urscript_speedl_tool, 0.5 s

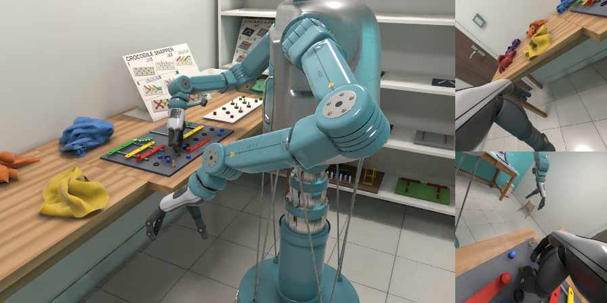R -169 534 1207, -1 99 -10, -16 -10 -98, 8, tips 18 31 106, 18 63 108, 7 44 74. L -113 541 743, 0 100 0, 100 0 -7, 96, tips 15 12 123, 21 -106 124, 4 -106 125. Base. Camera 569, 0 41 91, 100 0 0

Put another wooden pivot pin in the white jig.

speedl(in_tool([-0.001, -0.003, 0.031, 0.00, 0.00, 0.00]), a=5) # right
rq_move(233) # right
set_thumb([0.000, 0.000, 0.000]) # right
set_index([0.000, 0.000, 0.000]) # right
set_middle([0.000, 0.000, 0.000]) # right
speedl(in_tool([0.000, 0.000, 0.000, 0.00, 0.00, 0.00]), a=5) # left
rq_move(0) # left
set_thumb([0.000, 0.000, 0.000]) # left
set_index([0.000, 0.000, 0.000]) # left
set_middle([0.000, 0.000, 0.000]) # left
set_base([0.000, 0.000, 0.000])
